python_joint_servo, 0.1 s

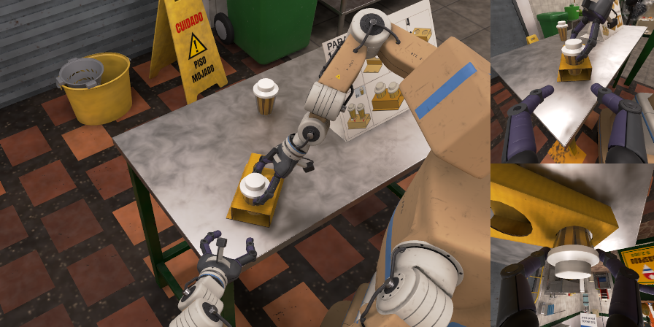R joints 111 10 -113 106 -50 -19 63, 463 -24 84, 48 31 -82, -52 85 2, 68, tips 0 -42 146, 0 42 147. L joints 36 41 -21 94 -69 16 128, 436 151 99, 20 -92 -34, -98 -20 -2, 59, tips 0 38 146, 0 -38 146. Torso joints 443. Base. Camera 71 785 1126, 32 -61 -73, -89 -45 -1
right.servo_j([1.931, 0.169, -1.972, 1.856, -0.872, -0.330, 1.104])
right.gripper.move(0.068)
right.move_thumb(0.000, -0.042, 0.146)
right.move_index(0.000, 0.042, 0.147)
left.servo_j([0.627, 0.722, -0.366, 1.649, -1.212, 0.288, 2.238])
left.gripper.move(0.059)
left.move_thumb(0.000, 0.038, 0.146)
left.move_index(0.000, -0.038, 0.146)
torso.move(0.443)
base.move(0.000, 0.000, 0.000)

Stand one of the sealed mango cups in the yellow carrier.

right.gripper.move(0.084)
right.move_thumb(0.000, -0.054, 0.146)
right.move_index(0.000, 0.053, 0.147)
left.gripper.move(0.060)
